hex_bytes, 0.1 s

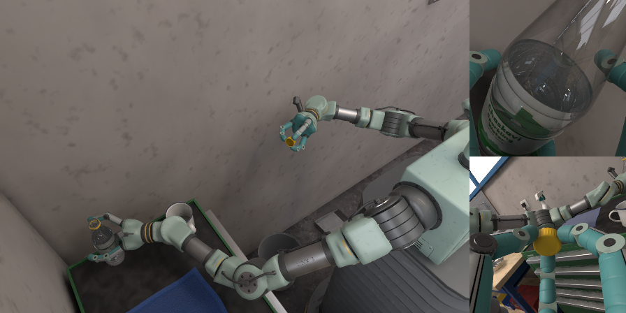R 147 828 801, -51 -17 -84, -51 85 13, 25, tips 0 -20 146, 17 10 146, -19 11 146. L -453 945 528, -99 15 0, -13 -85 51, 105, tips 0 61 147, 53 -30 147, -52 -30 147. Camera 1041, -3 75 67, 100 4 0

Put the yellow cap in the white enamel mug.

800800800800800800EDB8008008008008008007FF80D80082182E7B480080080026180080C801800800800800800800
